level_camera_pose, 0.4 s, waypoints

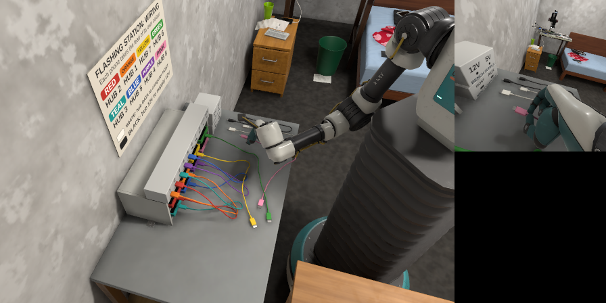R 84 935 861, -40 90 16, 37 0 93, 0, tips 17 37 106, 19 52 109, 7 45 63, -10 43 56, -22 42 51. Base. Camera 1768, 0 76 65, 100 0 0
R521734465460590516537500593000t500500500i500500500m500500500r500500500l500500500 B500500500

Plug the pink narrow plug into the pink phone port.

R508733458459591511524500597000t501510495i502490494
